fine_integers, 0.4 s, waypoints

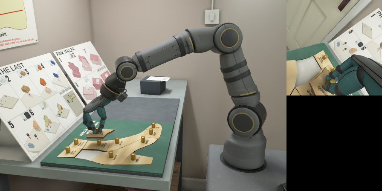R 524 146 892, -1 -1 -100, 96 27 -1, 5, tips 13 27 105, 20 43 106, 5 47 105. Base. Camera 179 843 1244, 25 -92 -31, -97 -25 -3
52436,14650,89168,-18919,-25001,188,539,1275,2698,10459,2029,4272,10566,485,4721,10490,0,0,0

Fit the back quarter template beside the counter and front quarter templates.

53379,20099,86647,-21300,-23062,55,0,1465,3649,10181,1971,4116,10477,478,4399,10319,14,-2,1
